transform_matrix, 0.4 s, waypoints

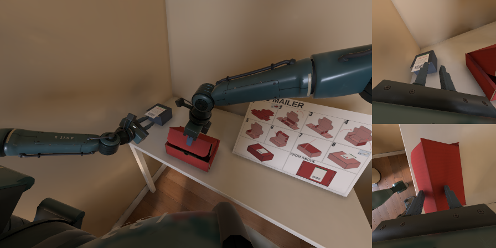R 451 92 145, 17 18 -97, 97 -19 13, 49. L 505 316 138, 96 -14 -25, -26 -79 -56, 28. Base. Camera 111 23 512, 73 21 -65, 27 -96 0
right matrix: 0.163 0.973 0.165 0.451 0.964 -0.193 0.183 0.092 0.210 0.130 -0.969 0.145; gripper: 0.049
left matrix: 0.119 -0.262 0.958 0.505 -0.600 -0.787 -0.141 0.316 0.791 -0.558 -0.251 0.138; gripper: 0.028
base: 0.000 0.000 0.000

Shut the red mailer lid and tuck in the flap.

right matrix: 0.120 0.910 0.397 0.447 0.973 -0.187 0.135 0.091 0.197 0.370 -0.908 0.132; gripper: 0.041
left matrix: -0.004 -0.280 0.960 0.516 -0.903 -0.412 -0.124 0.349 0.431 -0.867 -0.251 0.137
